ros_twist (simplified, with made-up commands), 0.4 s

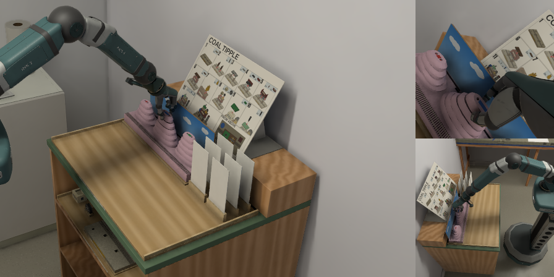R 722 234 146, 4 -3 -100, 93 36 2, 13, tips 18 27 125, 15 65 126, 6 45 63. Camera -8 -1338 1161, 42 73 -54, 89 -46 7

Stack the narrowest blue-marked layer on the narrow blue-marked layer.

twist: {linear: {x: -0.001, y: -0.002, z: -0.018}, angular: {x: -0.04, y: 0.00, z: 0.05}}
gripper: {position: 0.000}
thumb: {thumb_x: -0.002, thumb_y: 0.000, thumb_z: 0.000}
index: {index_x: 0.000, index_y: 0.000, index_z: 0.000}
middle: {middle_x: 0.000, middle_y: 0.000, middle_z: 0.000}
